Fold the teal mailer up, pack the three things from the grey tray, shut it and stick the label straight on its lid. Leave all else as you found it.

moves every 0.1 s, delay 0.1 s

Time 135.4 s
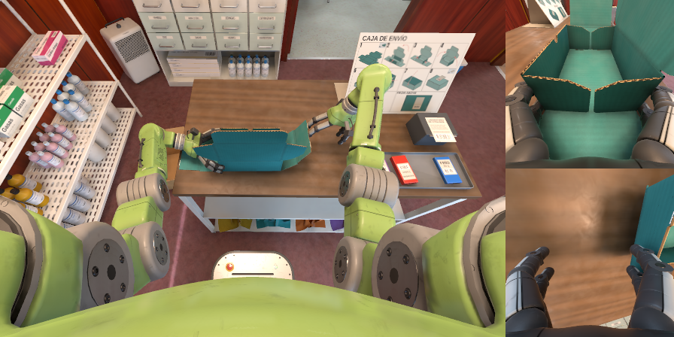C563 R562658369475597501403475500120t518432647i518568647m482568646r482432646e559606294 L470674362594535500500500400126t518583638i518422642m482422642r482583640e433620295 E500563

R478483499 Lt500493503m500525506r500468509
R477484499t500503500i500498500m500498500r500503500 Li500513505r500469509
R474487499t500504501i500495502m500493502r500506502 Lt500492504i500516506m500527507r500465510
R471490499t500510502i500485503m500483503r500516503 Lt500490504i500519507m500530507r500462510
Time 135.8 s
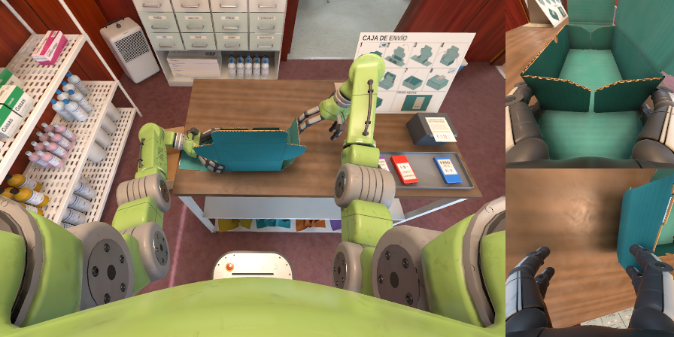C563 R553652369475597501403475500115t518434647i518565647m482565647r482435647e555604293 L470674362593536500500500400126t518583638i518422642m482422642r482584640e434620295 E500563

R470492499t500518503i500474503m500472503r500527503 Lt500489504i500520507m500531507r500461510
R470496498t500518501i500474501m500473501r500527501
R471501499t500518499i500474498m500474498r500526498 Lt500489504i500521507m500532507r500460510
R472506499t500515497i500482495m500483496r500518496 Lt500487505i500524507m500535507r500457510
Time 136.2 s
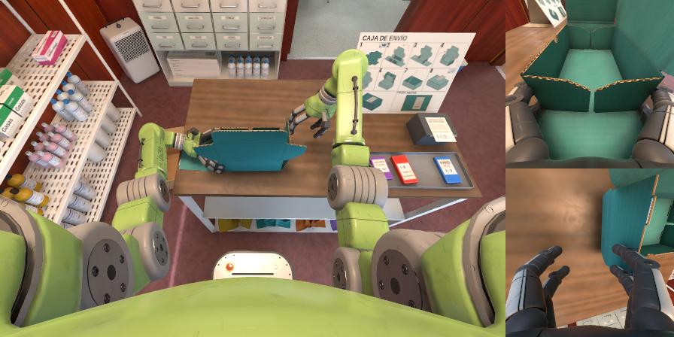C563 R540650369474597500403474500063t518456649i518535650m482534649r482465649e551603293 L470674362593535500500500400126t518582638i518422642m482422642r482583640e434620295 E500563

R473511499t500486498i500527496m500524498r500477498 Lt500486505i500526507m500538507r500455509
R474514499t500495499i500523498m500517499r500485499 Lt500485505i500527507m500539507r500453509
R476517499500500500500t500493499i500528496m500522498r500484499
R477518499i500518496m500513497 L501500499500500501500t500489505i500519507m500529507r500465510
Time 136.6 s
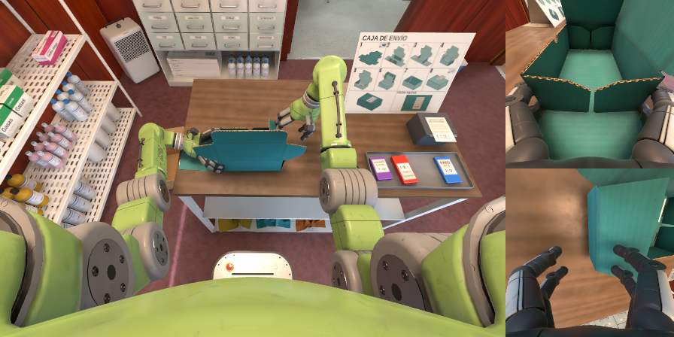C563 R530655369474597500403474500078t518453647i518548646m482546647r482454647e547606293 L470674362593536500500500400126t518582638i518423642m482422642r482583640e434620295 E500563

R481521498500500498500t500494500i500519497m500513499r500492500 Lt500497502i500506503m500509504r500489505
R485522498t500497500i500502501m500508500r500497500 Lt500501500i500500501m500499500r500501500
R492524499500500497500t500499500i500492503 Lt500501499i500499500m500499500r500501499
R498523499500500496500i500488503m500500501 Lt500501501i500498500r500497502
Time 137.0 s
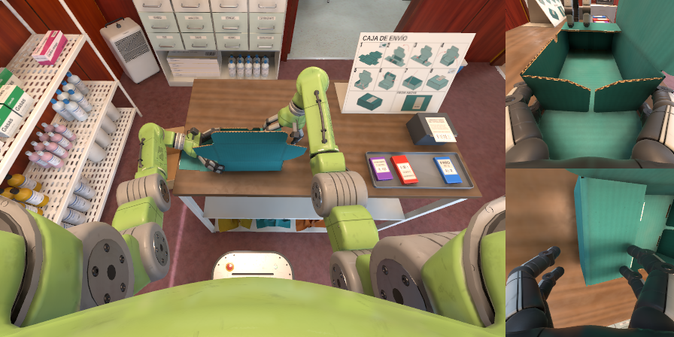C563 R524664369477597500403477500093t518449647i518559645m482557646r482449647e544610292 L470674362593536500500500400126t518585638i518419641m482420642r482586639e434621295 E500563

R501515499m500498501 Lt500488506i500521507m500522507r500475509
Ri500493501m500496501 Lt500473510i500545509m500545508r500453511
Rm500495501 Lt500467509i500555507m500555506r500444509
Ri500495500m500495500 Lt500471509i500546508m500549507r500449510
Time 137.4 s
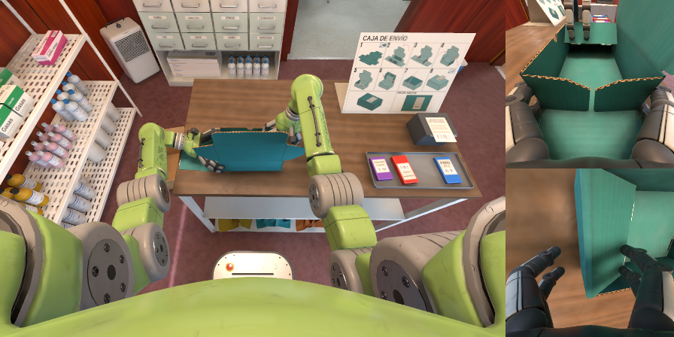C563 R524668369479598500402479500087t518450647i518553647m482554647r482450647e544611292 L470674362593536500500500400126t518583639i518423642m482422643r482583640e434621295 E500563

Ri500499500m500500499r500502500e500495500 Lt500479508i500533508m500537508r500461510e499491504
R504502499t500503500m500501500r500504500 Lt500487506i500521507m500525507r500473509
R506503499501500499500i500501500r500504500 Lt500495503i500510505m500513505r500485506
R505504499501500498500t500503500r500504500 Lt500499500i500503502m500505502r500493503
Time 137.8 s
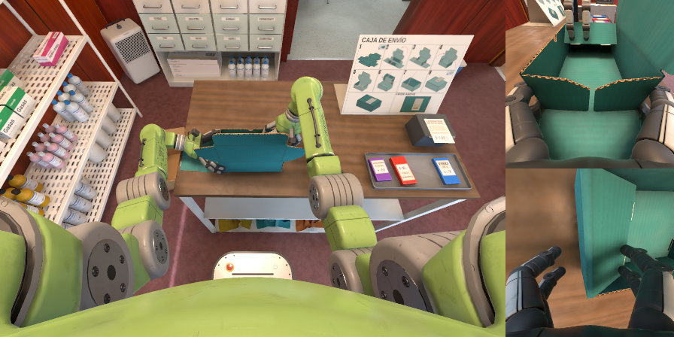C563 R525671369479598500402479500087t518452647i518555646m482556646r482453647e544612292 L471676362593536500500500400126t518584639i518421642m482421643r482584640e434620296 E500563

R502502499500500498500t500502500r500505500 Lt500501500i500501501m500502501r500496502
R500501499500500498500 Lt500496502i500508504m500509504r500489505
R500501499500500498500r500505500 Lt500488505i500520507m500520507r500478508
R500502499500500498500t500501500r500505500 Lt500479508i500535509m500535508r500464510
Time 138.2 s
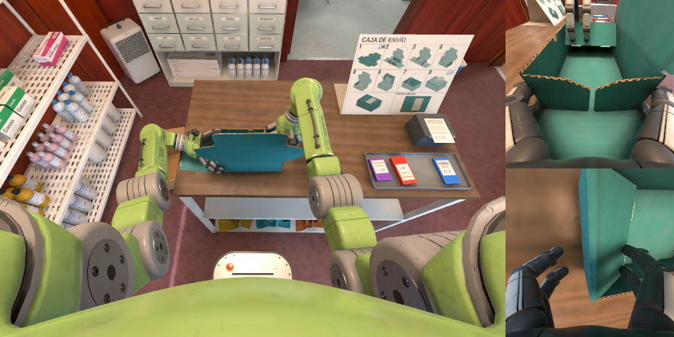C563 R525671369482598500402482500085t518453647i518555646m482556646r482458647e544612292 L470676362593536500500500400126t518584639i518420642m482421643r482584640e434620296 E500563

R500502499500500498500r500505500 Lt500479507i500535508m500536507r500462510
R500502499500500498500t500497500m500499500r500505500 Lt500483507i500529508m500531508r500467510
R501502499500500498500t500496500r500505500 Lt500491504i500516506m500518506r500478508
R501502499500500498500r500505500 Lt500495502i500509504m500511504r500485506
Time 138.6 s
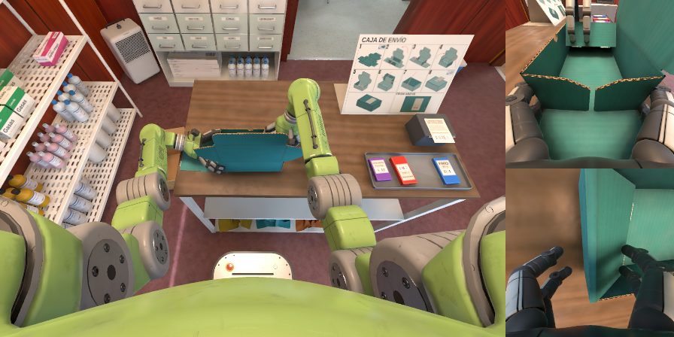C563 R525672369484599500401484500087t518451647i518555646m482556646r482464647e543612292 L470676362593536500500500400126t518584639i518422642m482422643r482584640e434620296 E500563

R500502499500500498500r500505500 Lt500498501i500504502m500506502r500490504
Rr500505500 Lt500500501i500501501m500503501r500494503
R500501499500500498500r500505500 Lt500494503i500513505m500514505r500484507
R500502499r500506500 Lt500484507i500528509m500528508r500470510
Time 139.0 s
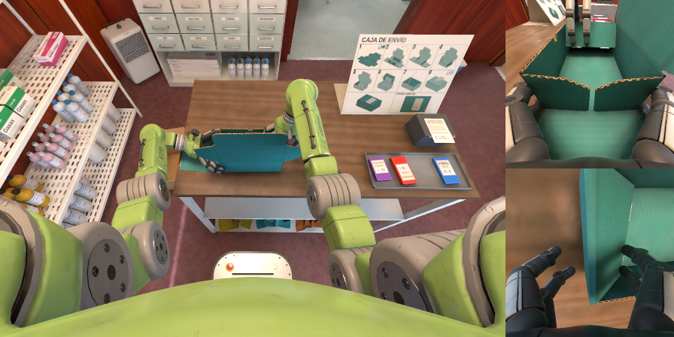C563 R525672369486599500401486500088t518450647i518555646m482555646r482469647e543612292 L470676362593536500500500400126t518585639i518420641m482421642r482584640e434620296 E500563

R500502499501499498500r500506500 Lt500479507i500536508m500536508r500462510
R501501499501499498500r500506500 Lt500480507m500536508r500462510
R501501499500500498500r500506500 Lt500487505i500522507m500525507r500472509
Rr500506500 Lt500494503i500512505m500515505r500482507
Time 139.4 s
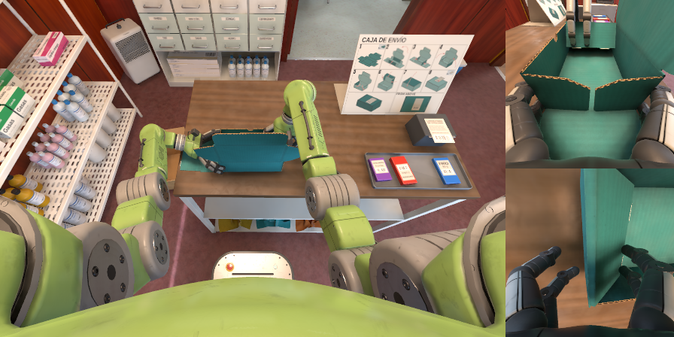C563 R525673369488599500401488499089t518450647i518555646m482555646r482476647e542613292 L470676362593536500500500400126t518583639i518422642m482422643r482584640e434620296 E500563

Rr500506500 Lt500497501i500506503m500509503r500488505
R501500499500500501500r500506500 Lt500500501i500503502m500504502r500492504
Rr500506500 Lt500498502i500506503m500507503r500490505
R501499499500500502500r500506500 Lt500489505i500520507m500520507r500477509
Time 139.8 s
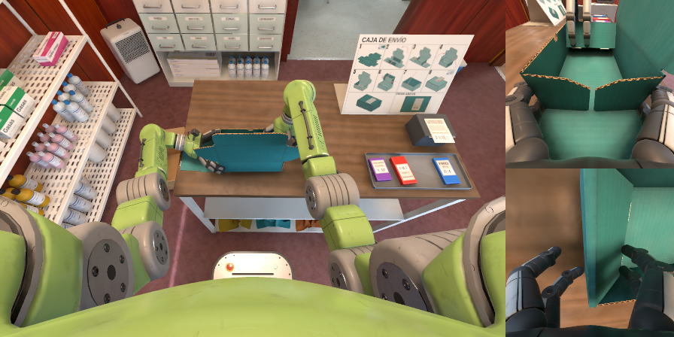C563 R525673369487599500401487500089t518450647i518555646m482555646r482484647e542613292 L470676362593536500500500400126t518586639i518420641m482421642r482585640e434620296 E500563

R501499499501500502500r500506500 Lt500480507i500533508m500533508r500465510
R501499499501500503500t500503500i500498501m500498501r500502499 Lt500484506i500527507m500528507r500469509
R501499499500500503500t500509500i500488501m500489501r500510496 Lt500489505i500521507m500524507r500473509
R501498499500500504500i500487501m500488501r500510495 Lt499494503i500512505m500515505r500482507
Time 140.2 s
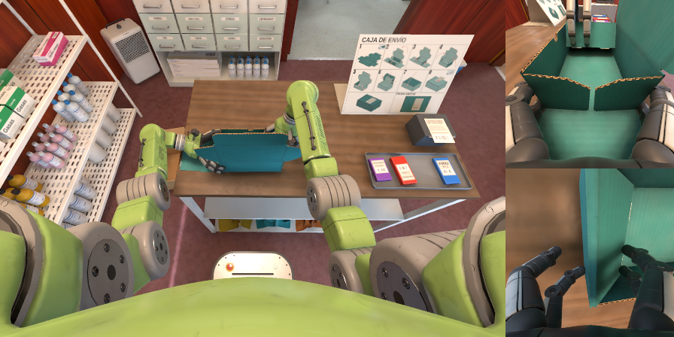C563 R525673369484599500401484500083t518454647i518553647m482554647r482486647e543613292 L470676362593536500500500400126t518584640i518422642m482422643r482584640e434620296 E500563

R501498499500500504500t500506499i500488500m500489500r500511495 Lt500497501i500507503m500508503r500489504
R501498499500500505500t500504499i500491500m500492500r500511495 Lt500498501i500503502m500503502r500496502
R501499499500500506500t500503500i500492500m500492500r500512496 Lt500499500i500501500m500499500r500499500
R501499499500500507500t500503500i500492500m500492500r500513495 Lt500500499i500500501m500499500r500501500
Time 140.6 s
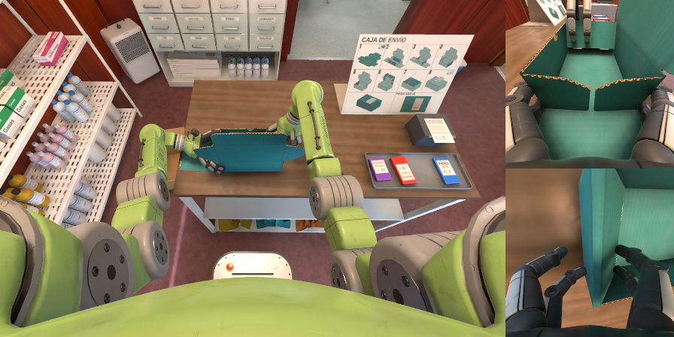C563 R525673369477597500403477500067t518461646i518544647m482544647r482488646e545613291 L470676362593536500500500400126t518585639i518419641m482420642r482585639e434620296 E500563

R501499499500499508500t500503500i500491500m500492500r500513495 Lt500501499i500500501m500499499r500501499
Rt500503499i500491499m500492499r500514494 Lt500502498i500500501m500499498r500502498
Rt500504499i500491499m500492499r500514493 Lt500506496i500498500m500494495r500505496
R499502499500500498500t500514498i500482497m500482497r500524492 Lt500513490i500490494m500486492r500513492
